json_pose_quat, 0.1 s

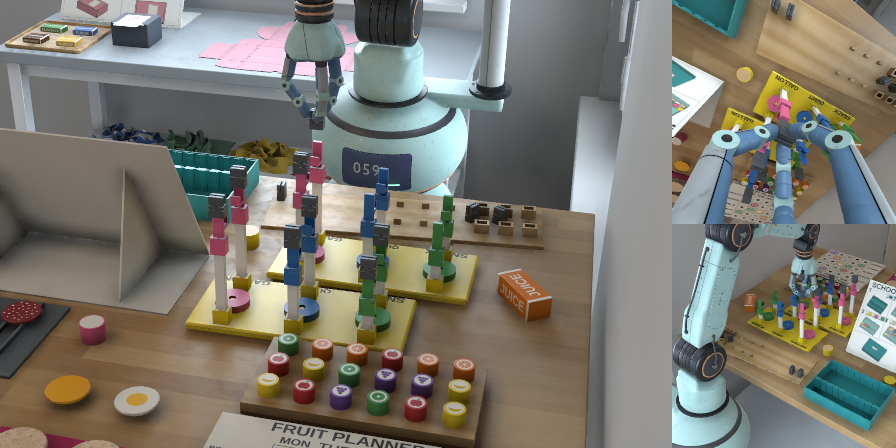R 479 -29 258, 2 3 -100, 4 100 3, 14, tips 0 -16 146, 14 7 146, -12 6 146. Base. Camera 1990 338 862, -87 -19 -46, -22 98 1
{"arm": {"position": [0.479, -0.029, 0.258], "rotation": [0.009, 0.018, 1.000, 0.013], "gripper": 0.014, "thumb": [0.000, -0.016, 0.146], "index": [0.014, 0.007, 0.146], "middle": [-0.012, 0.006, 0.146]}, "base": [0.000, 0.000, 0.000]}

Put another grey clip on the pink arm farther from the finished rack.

{"arm": {"gripper": 0.000, "thumb": [0.000, -0.013, 0.144], "index": [0.007, 0.005, 0.143], "middle": [-0.004, 0.004, 0.142]}}
